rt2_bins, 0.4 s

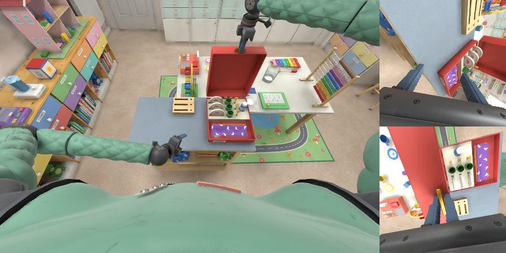R 878 -276 1173, -2 0 -100, -100 0 2, 12. L 456 45 897, 60 -43 -67, 55 -39 74, 80. Base. Head 0 60. Camera 132 0 1653, 49 0 -87, 0 -100 0

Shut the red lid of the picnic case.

0 103 128 128 128 111 128 228 128 128 128 128 128 128 70 128 128 128 128 128
